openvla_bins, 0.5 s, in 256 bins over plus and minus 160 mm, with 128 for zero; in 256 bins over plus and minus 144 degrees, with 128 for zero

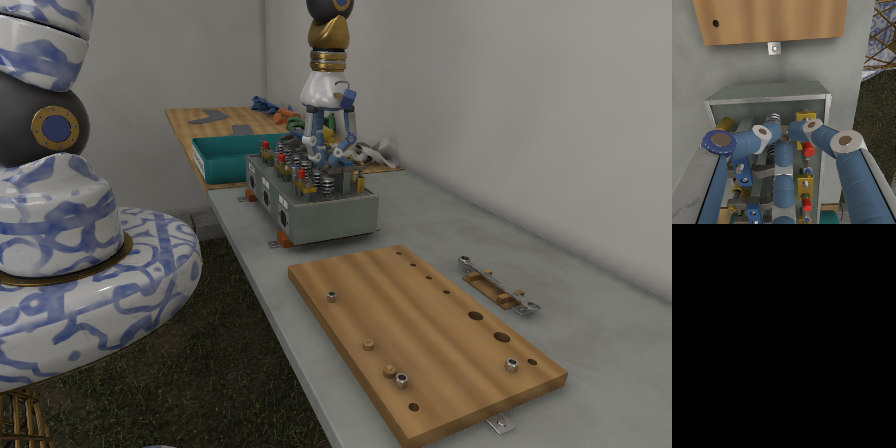R -19 -118 747, -4 91 41, -99 -9 12, 8, tips 0 -12 146, 11 6 146, -10 5 146. Base. Camera 354, 4 -91 -41

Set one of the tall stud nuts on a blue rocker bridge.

119 75 198 129 105 117 0 128 128 128 128 128 128 128 128 128 128 128 128
